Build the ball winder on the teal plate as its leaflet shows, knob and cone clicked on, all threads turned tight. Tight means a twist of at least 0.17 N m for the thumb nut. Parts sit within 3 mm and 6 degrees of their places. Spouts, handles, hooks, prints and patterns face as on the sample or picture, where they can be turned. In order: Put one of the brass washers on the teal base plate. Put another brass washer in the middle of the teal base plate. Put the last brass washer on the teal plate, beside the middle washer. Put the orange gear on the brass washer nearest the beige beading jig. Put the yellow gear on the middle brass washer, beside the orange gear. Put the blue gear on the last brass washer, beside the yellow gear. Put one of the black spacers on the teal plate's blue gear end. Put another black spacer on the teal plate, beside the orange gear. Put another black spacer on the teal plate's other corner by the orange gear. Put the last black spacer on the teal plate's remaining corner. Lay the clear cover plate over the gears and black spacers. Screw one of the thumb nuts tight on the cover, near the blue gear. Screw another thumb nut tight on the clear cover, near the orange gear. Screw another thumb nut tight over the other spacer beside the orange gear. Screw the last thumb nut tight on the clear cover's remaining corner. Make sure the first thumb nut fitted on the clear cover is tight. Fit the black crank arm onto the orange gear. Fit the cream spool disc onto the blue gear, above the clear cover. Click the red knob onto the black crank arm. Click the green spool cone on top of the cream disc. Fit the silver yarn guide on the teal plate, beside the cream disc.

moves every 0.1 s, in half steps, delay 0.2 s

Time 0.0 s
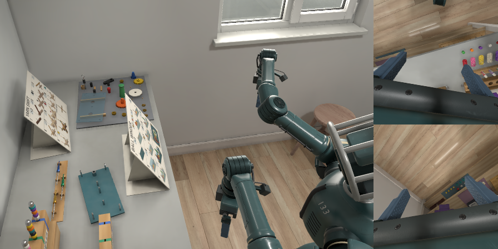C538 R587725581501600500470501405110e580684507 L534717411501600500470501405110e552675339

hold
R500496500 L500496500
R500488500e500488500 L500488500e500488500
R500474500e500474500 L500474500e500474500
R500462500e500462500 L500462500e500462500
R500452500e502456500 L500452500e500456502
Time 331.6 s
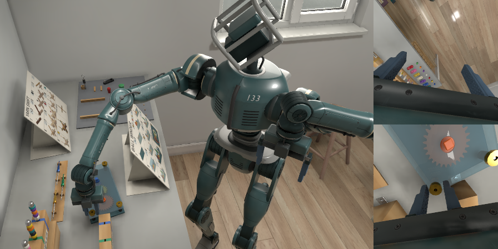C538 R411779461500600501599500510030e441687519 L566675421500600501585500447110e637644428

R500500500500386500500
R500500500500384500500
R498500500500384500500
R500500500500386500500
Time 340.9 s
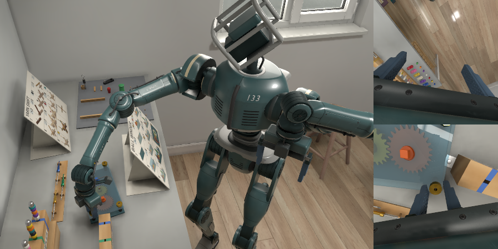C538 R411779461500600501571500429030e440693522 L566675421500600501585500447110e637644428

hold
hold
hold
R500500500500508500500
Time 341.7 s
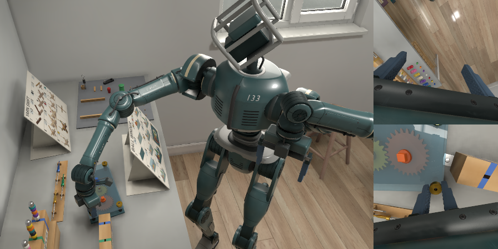C538 R411779461500600501554501416023e440693522 L566675421500600501585500447110e637644428

R500500500500616500500
R500500500500616500500e499494494
R500500500500616500500
R500500500500616500500
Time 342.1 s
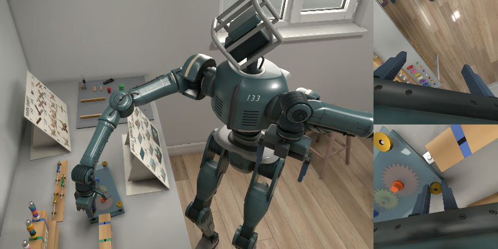C538 R411779461500600501475501403023e440692522 L566675421500600501585500447110e637644428

R500500500500616500500
R500500500500616500500
R500500500500616500500
R500500500500616500500e501492496
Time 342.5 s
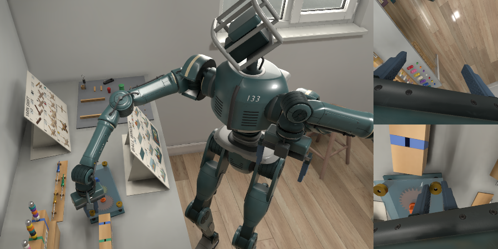C538 R411779461500600501412500453023e440691522 L566675421500600501585500447110e637645429

R500500500500616500500
R500500500500616500500
R500500500500616500500
R500500500500616500500
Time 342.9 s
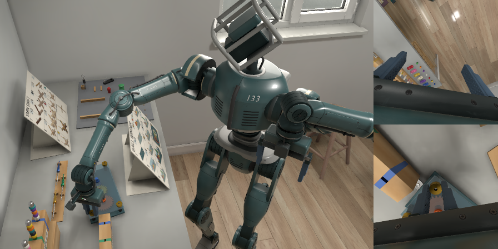C538 R411779461500600501406499534023e440690521 L566675421500600501585500447110e637644429

R500500500500616500500
R500500500500616500500
R500500502500616500500
R500500502500616500500e501486494
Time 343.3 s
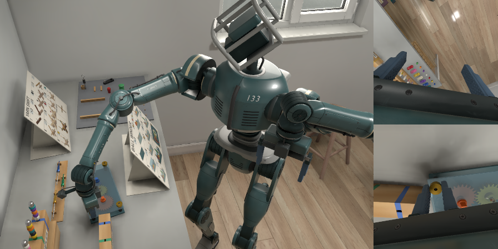C538 R411779461500600501461499592023e440690520 L566675421500600501585500447110e637644429

R500500502500616500500
R500500502500616500500
R500500502500616500500
R500500502500616500500
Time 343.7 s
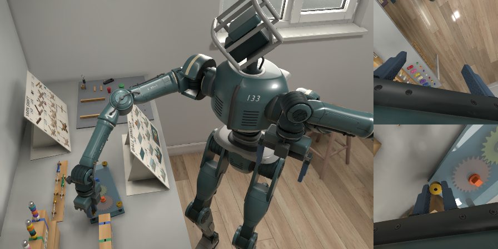C538 R411779461500600501542499591023e441688519 L566675421500600501585500447110e637644429

R500500502500616500500
R500500502500608500510
R500500502502570500507
hold
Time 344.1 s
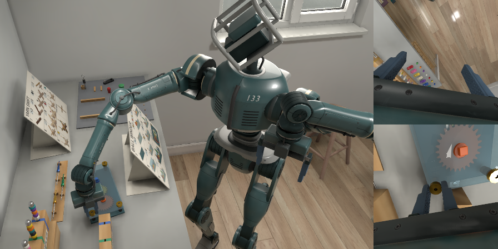C538 R411779461500600501595500530024e441687519 L566675421500600501585500447110e637644428

R500500498500504500500
hold
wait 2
R500500500500454500500
R500500500500408500500
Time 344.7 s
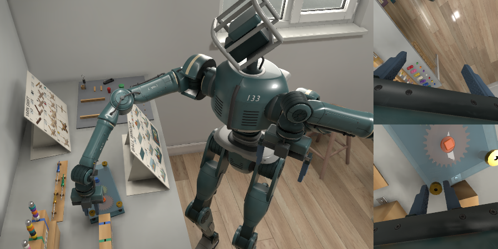C538 R411779461500600501600500510030e441687518 L566675421500600501585500447110e637644429

R502500500500386500500
R500500500500384500500
R500500502500384500500
R498500500500384500500
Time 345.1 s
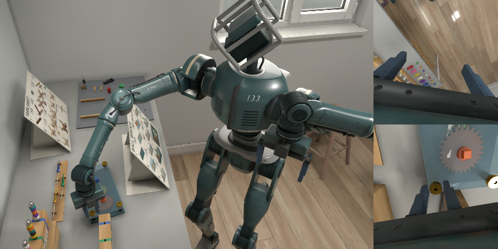C538 R411779461500600501582499558030e441688519 L566675421500600501585500447110e637644429

R500500500500384500500
R500500500500384500500
R500500500500384500500
R500500500500384500500
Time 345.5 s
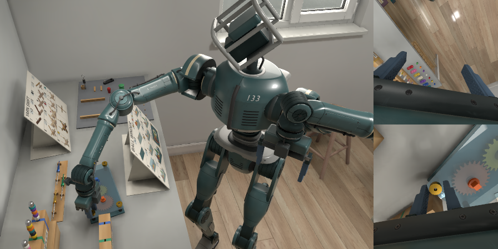C538 R411779461500600501512499599030e440689520 L566675421500600501585500447110e637644429

R500500498500384500500
R500500500500384500500
R500500500500384498500e500500502
R500500500500384500500
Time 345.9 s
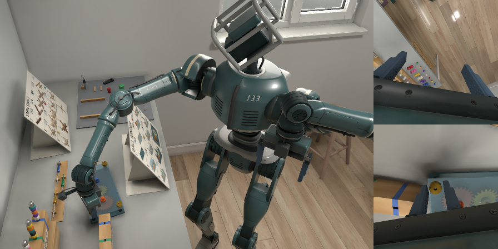C538 R411779461500600501435499576030e440690521 L566675421500600501585500447110e637644429

R500498498500384500500
R500498498500386500500
R498500502500386500500
R500502502500384500500
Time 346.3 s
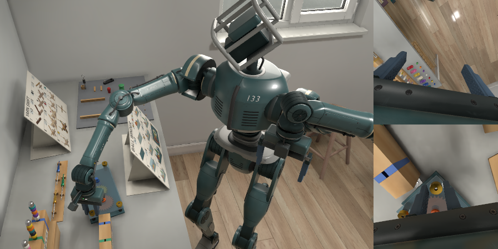C538 R411778461500600501400500503030e440691521 L566675421500600501585500447110e637645429

R500502500500384500500
R500500498500384500500
R500498500500384500500
R500500500500384500500e500500498
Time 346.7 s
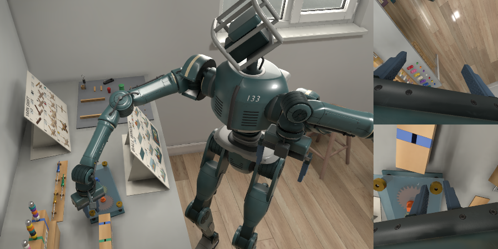C538 R411779461500600501430500428030e440692522 L566675421500600501585500447110e637645429

R500500500500384500500
R500500498500384500500
R500500500500384500500
R500500500500392500500
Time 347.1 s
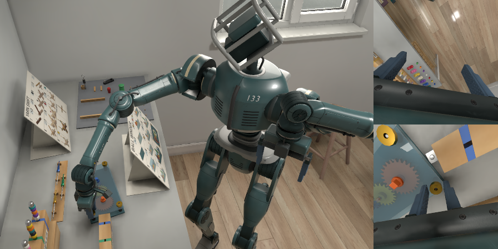C538 R411779461500600501506501400030e440692522 L566675421500600501585500447110e637644429

R500500502500430500500
hold
R500500500
R500500498502500500470
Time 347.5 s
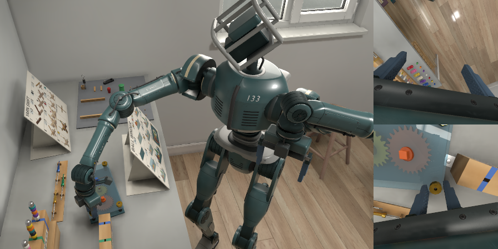C538 R411779461500600501569500428030e440693523 L566675421500600501585500447110e637644429

hold
R500500500500500500500
hold
R500500500500508500500
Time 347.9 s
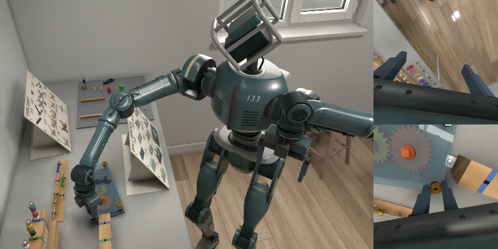C538 R411779461500600501571501430022e440693522 L566675421500600501585500447110e637644429

R500500500500546500500
R500500500500588500500
R500500500500610500500e502490498
R502500500500616500500
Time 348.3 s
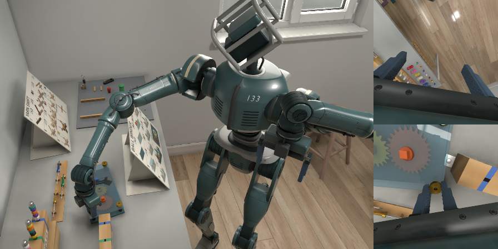C538 R411779461500600501561501421022e440693522 L566675421500600501585500447110e637644429

R502500500500616500500
R502500500500616500500
R502500500500616500500
R502500500500616500500
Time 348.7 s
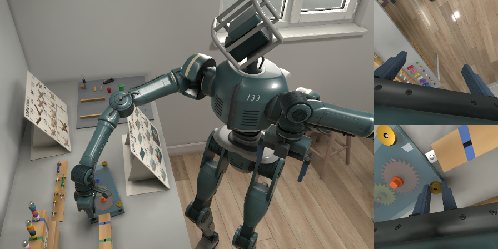C538 R411779461500600501485501401022e440692522 L566675421500600501585500447110e637644428

R502500500500616500500
R502500500500616500500
R500500500500616500500
R500500500500616500500
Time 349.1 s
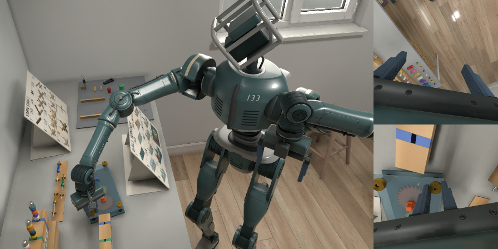C538 R411779461500600501417501444022e440692522 L566675421500600501585500447110e637644428

R500500500500616500500e499492494
R500500500500616500500
R500500500500616500500
R500500500500616500500
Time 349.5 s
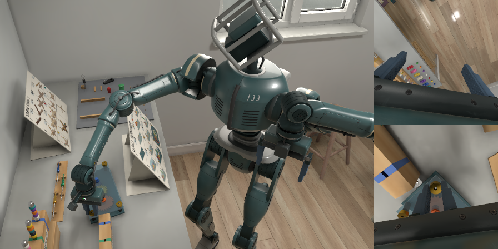C538 R411779461500600501403500524022e440691521 L566675421500600501585500447110e637644428

R500500500500616500500
R500500500500616500500
R500500500500616500500
R500500500500616500500
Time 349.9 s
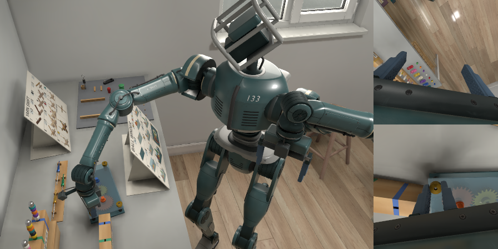C538 R411779461500600501452499588022e440690521 L566675421500600501585500447110e637645429

R500500500500616500500e502488490
R500500502500616500500
R500500502500616500500
R500500502500616500500
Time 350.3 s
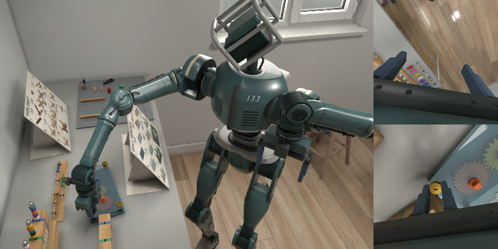C538 R411779461500600501532499595022e440688520 L566675421500600501585500447110e637644429

R500500502500616500500
R500500502500608500510
R500500502500570500508
R500500502500528500500
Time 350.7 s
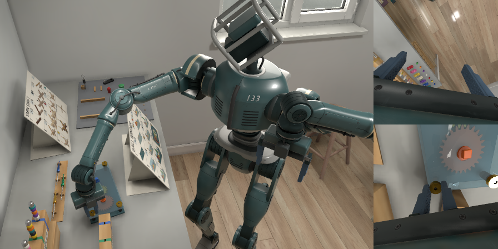C538 R411779461500600501592500540022e441687519 L566675421500600501585500447110e637644428

hold
hold
hold
R500500500500454500500
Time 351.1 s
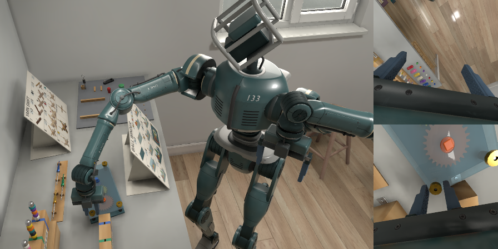C538 R411779461500600501600500510030e441687519 L566675421500600501585500447110e637644429

R500500500500408500500
R500500500500386500500
R500500500500384500500
R500500500500384500500
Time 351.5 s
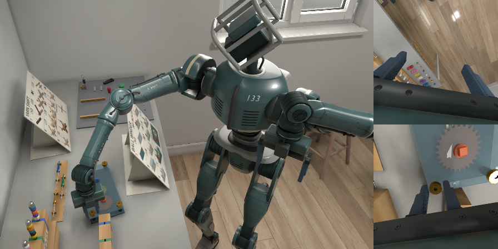C538 R411779461500600501587500549030e441687519 L566675421500600501585500447110e637644429

R500500500500384500500
R500500500500384500500
R500500500500384500500
R500500500500384500500
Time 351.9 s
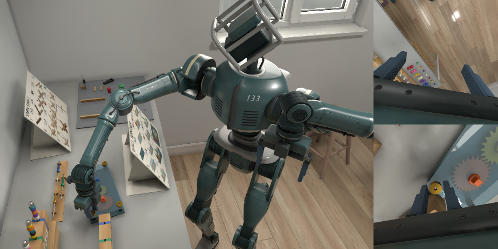C538 R411779461500600501523499597030e440689520 L566675421500600501585500447110e637644429

R500500500500384500500
R500500500500384500500
R500500500500384500500
R500500500500384500500e500500500
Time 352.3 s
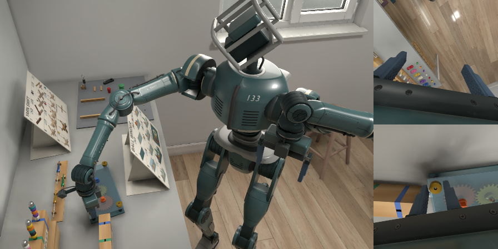C538 R411779461500600501443499582030e440690521 L566675421500600501585500447110e637644429

R500500500500384500500
R500500498500384500500
R500500500500384500500
R500500500500384500500
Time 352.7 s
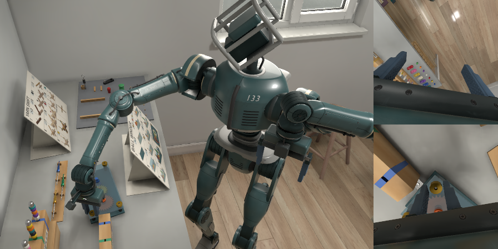C538 R411778461500600501401500513030e440691521 L566675421500600501585500447110e637644429

R500500500500384500500
R500500500500384500500
R500500500500384500500
R500500500500384500500
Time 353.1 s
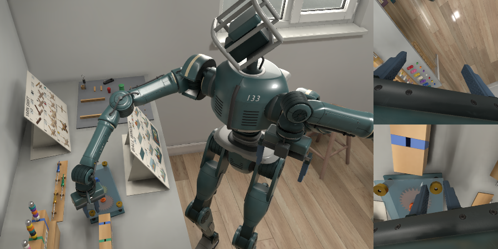C538 R411779461500600501423501436030e440692522 L566675421500600501585500447110e637644429

R500500500500386500500e500498498
R500500500500386500500
R500500498500384500500
R500500500500384500500
